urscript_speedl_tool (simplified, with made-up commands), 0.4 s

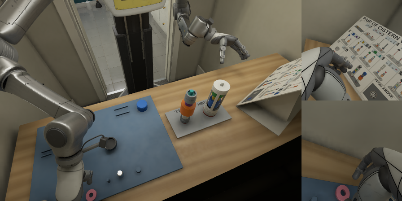R -216 553 70, 0 100 0, -8 0 -100, 27, tips 15 21 122, 17 80 124, 7 47 80, -11 44 71. L 375 467 602, 23 46 -86, -97 0 -26, 104, tips 9 10 133, 25 -112 135, 6 -113 135, -11 -113 131. Base. Camera 600, -3 79 61, 100 3 0

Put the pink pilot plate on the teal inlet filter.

right: speedl(in_tool([0.001, 0.000, 0.007, 0.00, 0.00, 0.00]), a=5)
right: rq_move(190)
right: set_thumb([0.000, 0.000, 0.000])
right: set_index([0.000, 0.000, 0.000])
right: set_middle([0.000, 0.000, 0.000])
right: set_ring([0.000, 0.000, 0.000])
left: speedl(in_tool([0.000, 0.000, 0.000, 0.00, 0.00, 0.00]), a=5)
left: rq_move(0)
left: set_thumb([0.000, 0.000, 0.000])
left: set_index([0.000, 0.000, 0.000])
left: set_middle([0.000, 0.000, 0.000])
left: set_ring([0.000, 0.000, 0.000])
set_base([0.000, 0.000, 0.000])
